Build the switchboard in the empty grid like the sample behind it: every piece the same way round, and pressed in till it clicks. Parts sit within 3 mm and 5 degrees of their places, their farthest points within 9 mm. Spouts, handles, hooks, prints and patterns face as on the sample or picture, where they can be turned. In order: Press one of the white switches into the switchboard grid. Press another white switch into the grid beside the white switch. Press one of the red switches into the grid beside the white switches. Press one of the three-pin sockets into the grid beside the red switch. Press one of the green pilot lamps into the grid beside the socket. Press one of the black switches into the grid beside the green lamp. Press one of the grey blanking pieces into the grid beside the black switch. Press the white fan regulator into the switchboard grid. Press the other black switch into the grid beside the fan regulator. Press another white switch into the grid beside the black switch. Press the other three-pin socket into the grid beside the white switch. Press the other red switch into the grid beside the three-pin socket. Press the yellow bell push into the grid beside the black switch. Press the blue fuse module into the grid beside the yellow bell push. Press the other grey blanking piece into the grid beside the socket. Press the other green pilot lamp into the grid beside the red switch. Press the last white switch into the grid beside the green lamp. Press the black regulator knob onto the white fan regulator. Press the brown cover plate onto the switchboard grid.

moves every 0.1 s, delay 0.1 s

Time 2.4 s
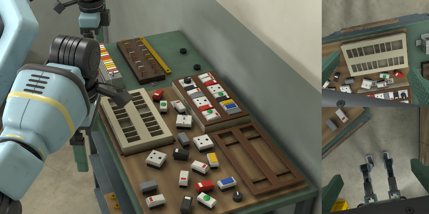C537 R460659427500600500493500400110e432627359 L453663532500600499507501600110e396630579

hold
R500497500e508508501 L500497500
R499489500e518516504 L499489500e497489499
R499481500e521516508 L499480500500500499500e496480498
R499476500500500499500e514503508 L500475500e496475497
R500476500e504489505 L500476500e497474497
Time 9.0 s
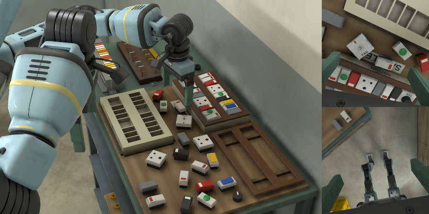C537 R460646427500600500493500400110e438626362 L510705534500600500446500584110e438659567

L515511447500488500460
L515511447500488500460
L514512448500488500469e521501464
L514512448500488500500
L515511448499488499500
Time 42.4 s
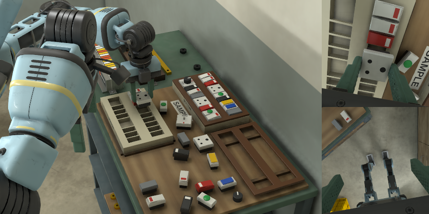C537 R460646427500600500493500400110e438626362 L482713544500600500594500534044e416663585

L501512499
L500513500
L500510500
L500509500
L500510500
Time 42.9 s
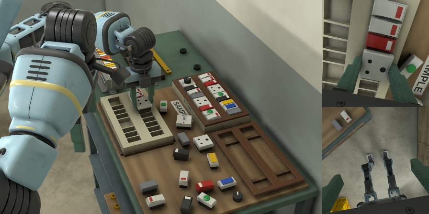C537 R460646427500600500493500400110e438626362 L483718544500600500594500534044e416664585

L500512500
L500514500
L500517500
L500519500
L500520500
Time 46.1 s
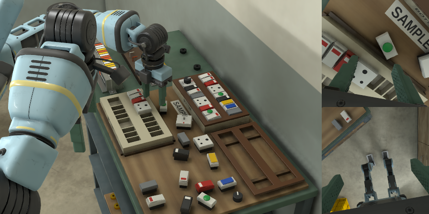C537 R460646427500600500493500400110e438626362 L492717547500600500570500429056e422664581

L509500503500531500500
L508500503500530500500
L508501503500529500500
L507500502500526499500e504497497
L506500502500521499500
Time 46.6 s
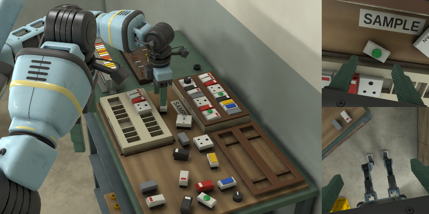C537 R460646427500600500493500400110e438626362 L497717548499600500522500402056e425664579

L504500502500513500500
L502501501500507500500
hold
hold
hold
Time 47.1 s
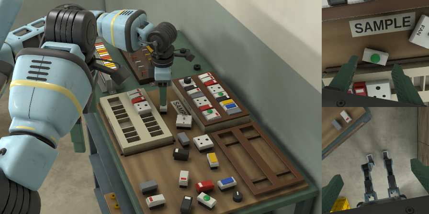C537 R460646427500600500493500400110e438626362 L498717549500600500499500400056e426664578

L500507500500501500500
L500514500
L500517500500501500500
L501516500500501500500
L501512500
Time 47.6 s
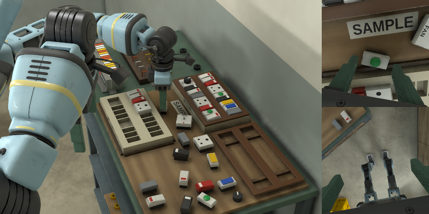C537 R460646427500600500493500400110e438626362 L498721549500600500498500400056e426665578

L500508500
hold
hold
hold
L500500500500500500460
L500500500500500500460
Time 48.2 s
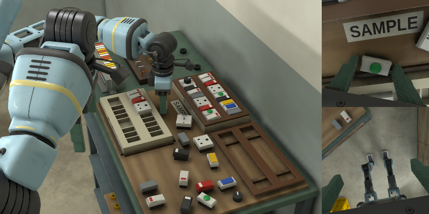C537 R460646427500600500493500400110e438626362 L499725549500600500497500400056e427666578

L500500500500500500460
L500500500500500500490
L500500500500500500490
L500500500500500500490
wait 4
L500495500
L500488500
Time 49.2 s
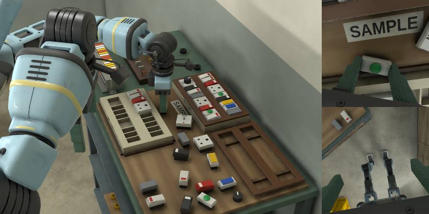C537 R460646427500600500493500400110e438626362 L499725549500600500497500400044e427666578

L499476498500503500500
L497469497500507500500
L494474494500515500500
L492485492500521501500
L491494490500525500500
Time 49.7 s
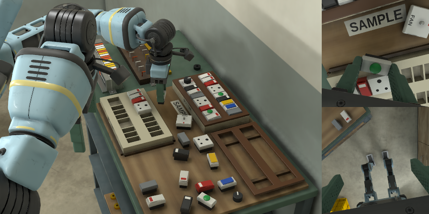C537 R460646427500600500493500400110e438626362 L497713547500600500481500402044e426663579

L490498490500527500500e496497503
L490501489500527500500e496497503
L490500489500527500500
L490500489500527500500
L490499490500527500500
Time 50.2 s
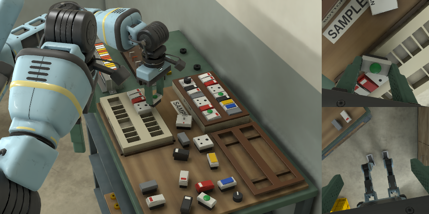C537 R460646427500600500493500400110e438626362 L491712542500600500437500423044e424662580

L490500490500527501500
L490500490499526501500
L492501491499522500500
L493502493500518500500
L496502495500512500500
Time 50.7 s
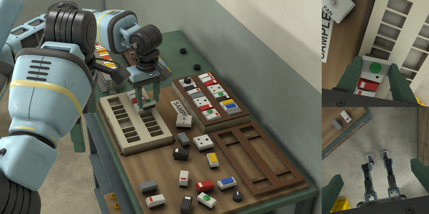C537 R460646427500600500493500400110e438626362 L487712537500600500409500458044e423663581

L498502497500506500500
hold
hold
hold
L500506500
L499511500
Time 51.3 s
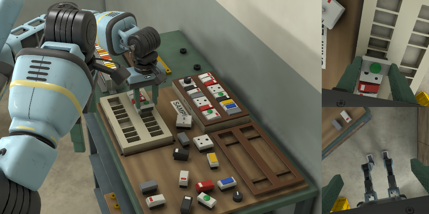C537 R460646427500600500493500400110e438626362 L486713536500600500406500466044e423663581

L498512500
L499510500
L500510499
L500510500
L500512500e500499500
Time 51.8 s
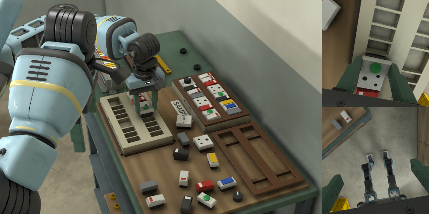C537 R460646427500600500493500400110e438626362 L485719535500600500406500466044e423665581

L500513500e498500501
L500512500
L500515500
L500517500
L500517500
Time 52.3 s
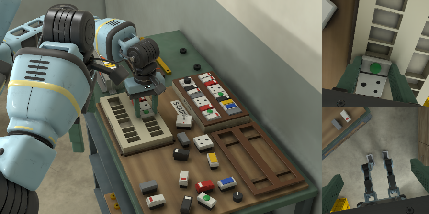C537 R460646427500600500493500400110e438626362 L485722535501600500406501466044e422665581

hold
hold
L500509500
L500501500500500500512
L500500500
hold
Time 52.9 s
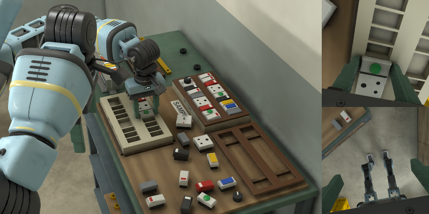C537 R460647427500600500493500400110e438626362 L485722535500600500406500466056e423665581

L499498500
hold
hold
hold
L501495498
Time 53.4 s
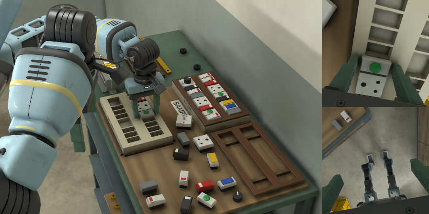C537 R460646427500600500493500400110e438626362 L485722535500600500406500466056e422665581

L502490494500498500500
L506487482500494500500
L510489468500490500500
L515493456500487501500
L517498449500484501500e535497469
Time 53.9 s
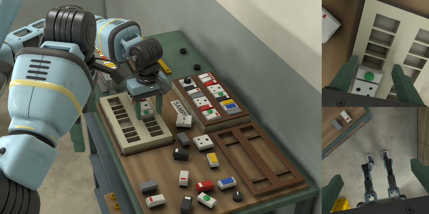C537 R460646427500600500493500400110e438626362 L488717526500600500410500456056e427664577

L518500446500483500500
L518500445500483499500
L518501445500483500500
L518500445500483500500
L518500446500483500500
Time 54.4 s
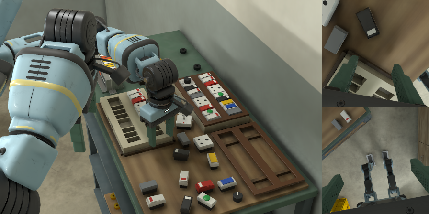C537 R460646427500600500493500400110e438626362 L497717496499600500428500431056e445664558

L518500446500483500500
L518500446500483499500
L517500446500484499500
L517500446500484500500
L517500447500484500500
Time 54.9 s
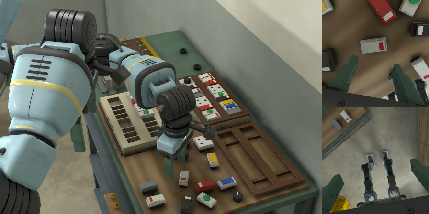C537 R460646427500600500493500400110e438626362 L506717467499600500453500412056e457664530

L516500453500486499500
L513500462499488499500
L509500476499492499500
L505500489500496499500
L502500497
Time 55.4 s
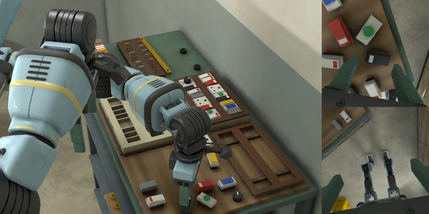C537 R460646427500600500493500400110e438626362 L512717447500600500473500404056e459664504

hold
hold
L499507500
L497514499
L497518499
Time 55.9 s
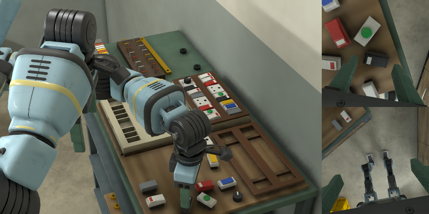C537 R460646427500600500493500400110e438626362 L512719447500600500473500404056e459664503

L499516499
L499512500
L499507500
L500504500
hold
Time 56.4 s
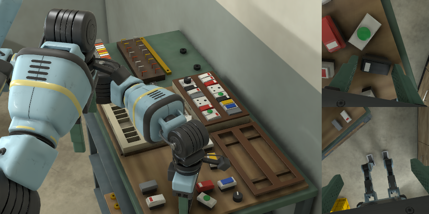C537 R460646427500600500493500400110e438626362 L512725446500600500473500404056e459668503

hold
L500500500500500500460
L500500500500500500460
L500500500500500500460
L500500500500500500490
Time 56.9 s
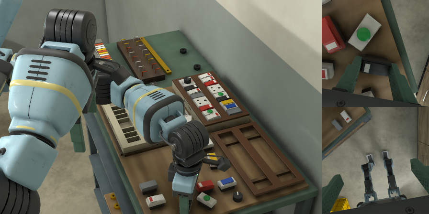C537 R460646427500600500493500400110e438626362 L512725446500600500473500404044e459668503

L500500500500500500490
L500500500500500500490
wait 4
L500494500
L500486501
L498474507500503500500
L494468517500506500500
L490474532500510500500e501485541
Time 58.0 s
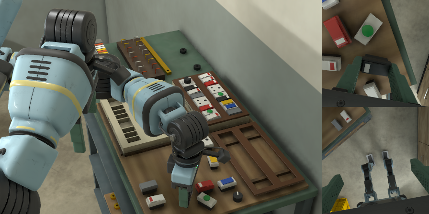C537 R460646427500600500493500400110e438626362 L511718448501600500470500404044e459665505

L486486546500514501500e498491553
L483496553500517501500
L483498555500518501500
L482501555500518501500
L483501555500519501500
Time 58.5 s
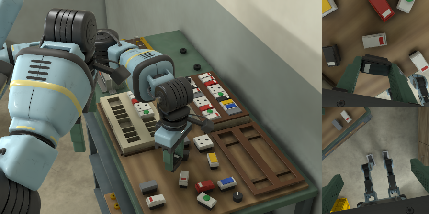C537 R460646427500600500493500400110e438626362 L504712474500600500445500416044e457661532

L483501555500519500500
L483500555500518500500
L483500555500517501500
L483500555500518501500
L483500554500518500500e468498539
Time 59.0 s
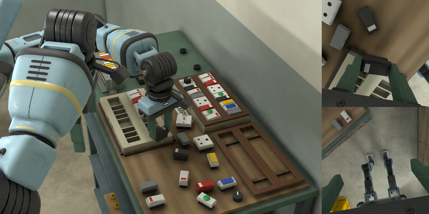C537 R460646427500600500493500400110e438626362 L495712503500600500420500439044e445663559

L484500553500517500500e466497536
L486500547500515500500
L488501538501513500500
L492502524501509500500
L497502512
